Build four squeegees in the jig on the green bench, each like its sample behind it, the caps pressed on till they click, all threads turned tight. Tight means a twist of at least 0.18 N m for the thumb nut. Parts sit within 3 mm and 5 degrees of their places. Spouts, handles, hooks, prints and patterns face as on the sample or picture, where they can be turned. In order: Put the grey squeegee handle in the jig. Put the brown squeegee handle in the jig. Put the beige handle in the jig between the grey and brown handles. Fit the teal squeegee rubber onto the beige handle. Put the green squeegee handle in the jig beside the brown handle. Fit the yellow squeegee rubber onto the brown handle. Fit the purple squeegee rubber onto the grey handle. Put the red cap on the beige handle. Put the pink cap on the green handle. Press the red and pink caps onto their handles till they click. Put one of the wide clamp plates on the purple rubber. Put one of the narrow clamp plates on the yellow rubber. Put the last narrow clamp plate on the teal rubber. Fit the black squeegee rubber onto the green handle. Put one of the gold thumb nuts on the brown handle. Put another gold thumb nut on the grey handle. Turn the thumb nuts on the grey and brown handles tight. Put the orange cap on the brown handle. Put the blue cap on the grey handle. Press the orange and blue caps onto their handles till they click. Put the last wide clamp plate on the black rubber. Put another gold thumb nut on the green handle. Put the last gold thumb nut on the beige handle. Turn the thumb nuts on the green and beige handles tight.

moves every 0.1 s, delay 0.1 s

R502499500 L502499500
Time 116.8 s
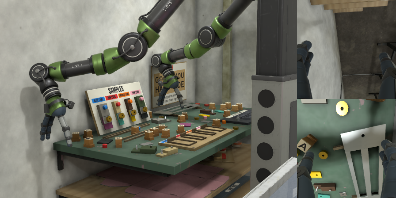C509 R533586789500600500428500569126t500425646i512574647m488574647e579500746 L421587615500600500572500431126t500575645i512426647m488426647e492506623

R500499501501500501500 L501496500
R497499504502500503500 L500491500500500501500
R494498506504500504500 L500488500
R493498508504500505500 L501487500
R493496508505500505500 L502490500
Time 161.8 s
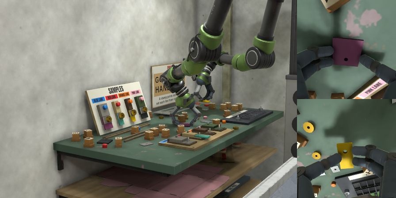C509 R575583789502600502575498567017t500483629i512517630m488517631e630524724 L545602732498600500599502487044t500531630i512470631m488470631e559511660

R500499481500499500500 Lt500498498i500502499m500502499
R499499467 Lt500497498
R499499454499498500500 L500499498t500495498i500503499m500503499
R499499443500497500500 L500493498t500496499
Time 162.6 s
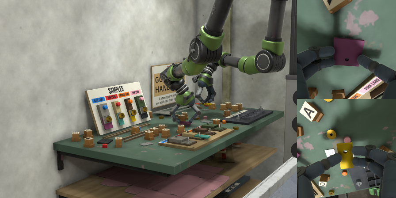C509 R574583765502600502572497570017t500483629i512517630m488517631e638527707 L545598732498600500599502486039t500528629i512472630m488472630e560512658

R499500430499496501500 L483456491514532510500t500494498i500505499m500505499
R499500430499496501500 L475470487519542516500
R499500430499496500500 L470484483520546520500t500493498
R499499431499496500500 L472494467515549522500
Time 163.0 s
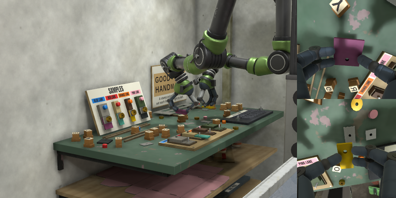C509 R573583743501600501568498573017t500483629i512517630m488517631e648527696 L541585730491598515591514460039t500528629i512472631m488472631e563518649

R499499431499495501500 L476498450508551522500
R499499431499495501500 L481499432499552522500
R499500430499496501500 L486499422493551521500
R499500430499496501500 L490499417489549519500
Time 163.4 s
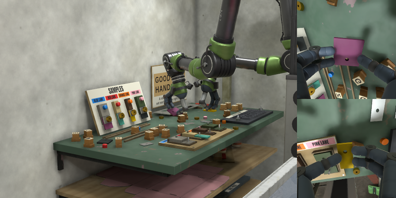C509 R572583721501600501565498576017t500483629i512517630m488517631e659525692 L531583718483592536550539423039t500528629i512472631m488472631e569524633

R499500431499496501500 L494499414486546516500
R499500431499496501500 L501499414482540510500
R499500432499496501500 L508500415479535504500
R499502435499496501500 L512500416477531500500
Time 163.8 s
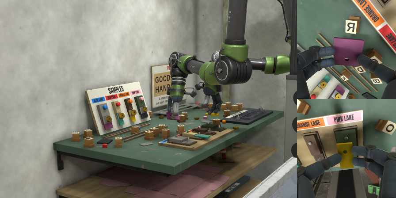C509 R572583698501600501561499579017t500483629i512517630m488517631e667524698 L528583691485593533497533405039t500528629i512472631m488472631e578527613

R499505441 L514500417477530497500
R499511456499498500500 L514502418479530496500
R500515472499498500500 L513505423481530495500
R500513486 L511511439486524495500
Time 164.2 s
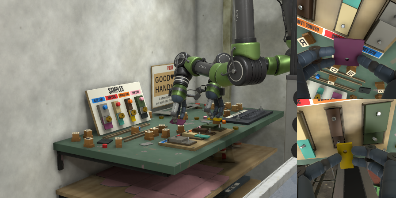C509 R571584679500600501558499581017t500483629i512517630m488517631e666524705 L532583663494599513463510407039t500528629i512472631m488472631e586526599

L507515459490517496500
L504513478495509498500
hold
hold
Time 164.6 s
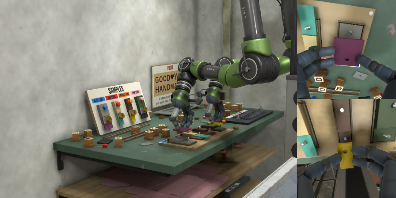C509 R571587675500600501557499582017t500483629i512517630m488517631e665524706 L535587646500600501444501417039t500528629i512472631m488472631e593524590

L501501499
hold
hold
hold
hold
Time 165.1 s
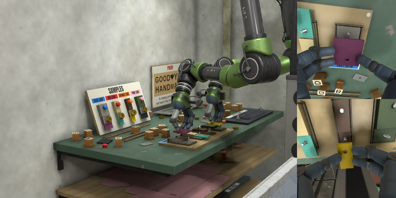C509 R571588676500600500557500582017t500483629i512517630m488517631e665524706 L535588646500600500443500418039t500528629i512472631m488472631e594524590

R501500501
hold
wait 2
R496501503500499501500 L512500493500499501500
R493503506501498502500 L522501486500498502500
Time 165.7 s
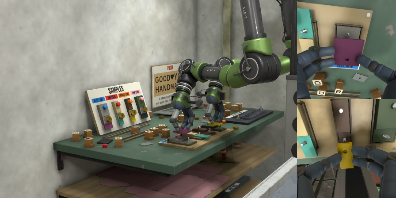C509 R571588676500600500557500582017t500483629i512517630m488517631e665524706 L535588646500600500443500418039t500528629i512472631m488472631e594524590

R493506505 L525502484499497502500
R496509502 L520503487
R499510501 L512505492500499501500
R499511501 L507508496
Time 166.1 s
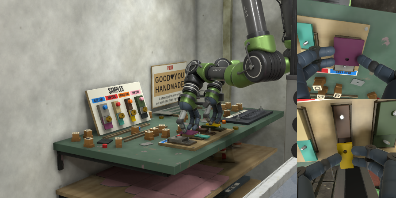C509 R569589677499600501556500583017t500483629i512517630m488517631e664525705 L541588641498600499445499417039t500528629i512472631m488472631e595522583

R500512501 L503510499
R500513500 L501511500
R501512500 L500512500
R500511499 L501513500
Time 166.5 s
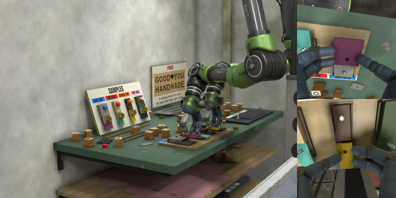C509 R569593678499600501556500583017t500483629i512517630m488517631e663525705 L543591641498600500445498416039t500528629i512472631m488472631e596521582

R500508500 L501512500
R501506500t500504498i500496498m500496498 L500511500
R501502500t500501499i500499499m500499499 L500508500
Rt500499500i500501500m500501500 L500507500t500495498m500504500
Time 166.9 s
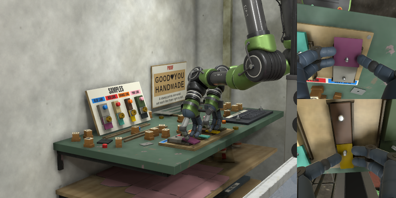C509 R569596677499600501556500583017t500483629i512517630m488517631e663525705 L543595641498600500445499416037t500527629i512475630m488471630e595521582

Rt500498500i500503500m500503500 L500505500t500498499i500499500m500502501
R499498500t500497500i500504500m500504500 Lt500501500i500497501m500499502
R499492500t500497500i500503500 Lt500502500i500495501m500498502
R500483501t500499500i500500501m500501500 L500501499t500504500i500495500m500496502
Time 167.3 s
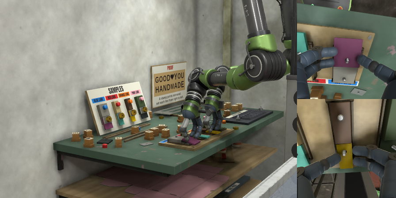C509 R569596677499600501556500583021t500481629i512519630m488519631e663525705 L543596641498600500445499416037t500528629i512476630m488472629e595521582

R501471508i500499500m500499500 L500492500t500505501i500494501m500497501
R502463518t500500501 L499482500t500496500i500503501m500504500
R503466540 L491469500500499500500t500489501i500506501m500512500
R504476562501500499500 L479461500500498500500t500496500i500501500m500503500
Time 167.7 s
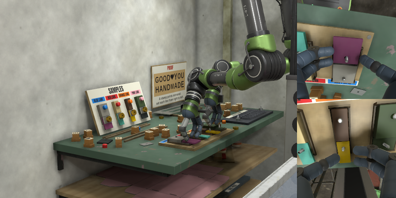C509 R569589680498600501556500583023t500480629i512519631m488520630e664525704 L542594641498600500445499416044t500531629i512471630m488469631e595521582

R505488579 L455466501501497499500t500497499i500503499m500503499
R505495587502501498500 L433477501501496499500t500496500i500504500m500503500
R505499590 L415488500501496499500m500505500
R505500591 L408495499501496499500i500505500m500505500
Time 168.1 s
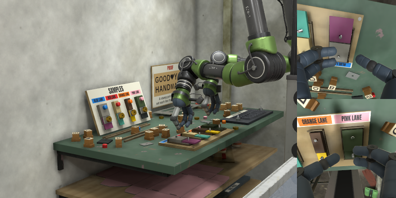C509 R570583702499600501556499583023t500480630i512519630m488519630e664525697 L531584641499600501447500415031t500524629i512476630m488476630e596523591

R505500591502500498500 L405498499501496499500t500498499i500501499m500501499
R505500591 L404499499501496499500t500496498i500503499m500503499
R506500591502501498500 L404499499501496500500t500501500i500501500m500501500
R506501590 L405500499501496500500t500501501i500501501
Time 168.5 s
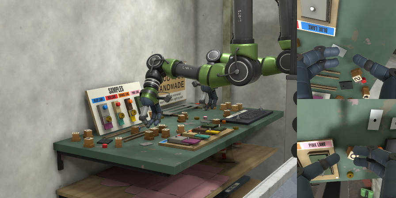C509 R572583731501600502556498583022t500480630i512519630m488519630e652526695 L501583642501600502452503413023t500519629i512480630m488480630e582527609

R506504588502501498500 L408502499501495500500
R506509582 L414507500501496500500
R505518562 L435517500501497500500
R504525538 L460525500
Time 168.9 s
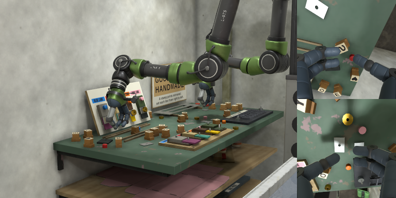C509 R574584759502600503557496582022t500480630i512519630m488519630e638527706 L471584642502600504456504410023t500520630i512481631m488481630e556524621

R503521517 L482522500
L495513500501499501500
hold
hold
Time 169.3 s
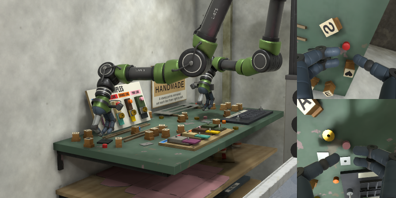C509 R574591769503600504557495582022t500480630i512519630m488519630e635526712 L460591642503600504457505410023t500520630i512481631m488481630e546520624

hold
hold
hold
hold
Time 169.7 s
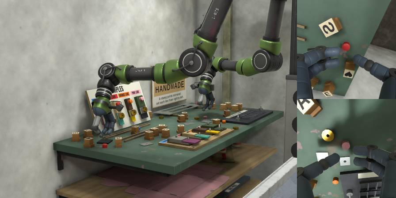C509 R575591769503600504557495582022t500480630i512519630m488519630e634526712 L460591642502600505458505409023t500520630i512481631m488481630e546520624

hold
hold
R501511500 L502510500
R500521500 L503521501499500500500
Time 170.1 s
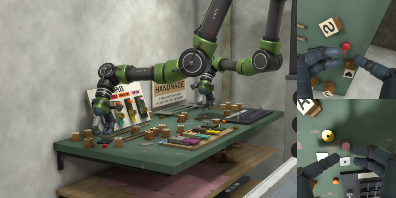C509 R575591769503600504557495582022t500480630i512519630m488519630e634526712 L460591642502600505458505409023t500520630i512481631m488481630e546520624

R500527500 L503527501
R500526500501500500500 L502526501
R500520500 L501520500
R501514499t500504500i500496500m500496500 L501513500t500495500i500504500m500504500
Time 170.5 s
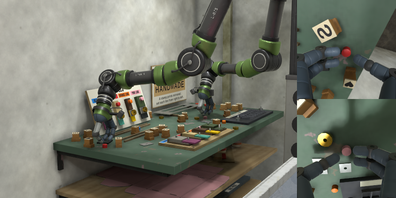C509 R574598769503600504557495582022t500480630i512519630m488519630e634526713 L461598643502600504458505409023t500520630i512481631m488481630e545520625

R501508499t500505500i500495500m500495500 L501507499i500505500m500505500
Rt500505500m500495500 L501504499t500495500i500505500
R501502500t500505500i500495500m500495500 Lt500495500i500505500m500505500
Rt500505500i500495500m500495500 Lt500495500i500505500m500505500
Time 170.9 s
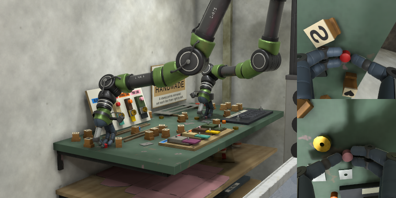C509 R574602769503600505557495582014t500484630i512515630m488515630e633526713 L461602643502600504458505409014t500516630i512485631m488485630e544519625

Rt500501500i500499500m500499500 Lt500499499i500501499m500501500
R501500500t500502498i500499499m500499499 L501499500t500497497i500502498m500501498
R501495500t500504497i500497498m500497498 L501493500t500495496i500503497m500503497
R501488499t500506496i500496497m500496497 L501483500t500494496i500504498m500504498
